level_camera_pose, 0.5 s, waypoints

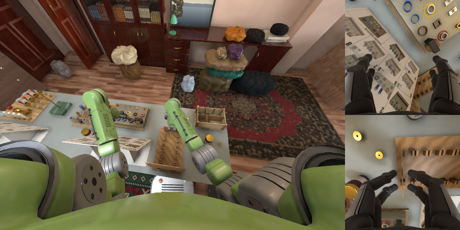R 2 766 373, 0 100 0, -14 0 -99, 22, tips 18 -19 147, 18 19 146, -18 19 146, -18 -19 147. L -344 653 333, 0 100 0, 75 0 66, 126, tips 18 74 147, 18 -74 147, -18 -74 147, -18 74 147. Base. Camera 871, 0 85 52, 100 0 0
R500692343500600500486500401022t500500500i500500500m500500500r500500500 L414663333500600500575500566126t500500500i500500500m500500500r500500500 B500500500

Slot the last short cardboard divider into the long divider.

R500696343500600500486500401013t500505500i500496501m500496501r500506500
